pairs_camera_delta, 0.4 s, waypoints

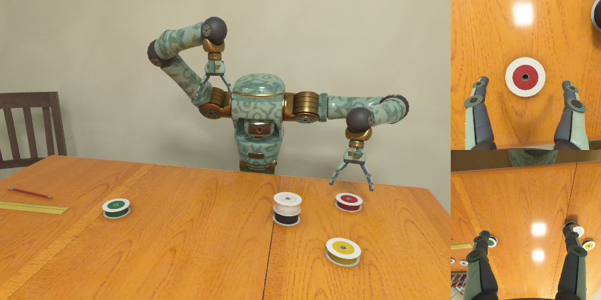R -28 -151 892, 0 94 35, 98 8 -20, 83, tips 0 -50 96, 0 49 97. L 331 92 838, -12 99 2, -93 -12 33, 83, tips 0 50 96, 0 -49 97. Camera 1197, 0 -94 -34

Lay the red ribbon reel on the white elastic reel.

R: position x=+0 y=+0 z=+0 rotation rx=-0.1 ry=+0.0 rz=+0.0 | L: position x=+0 y=+42 z=+16
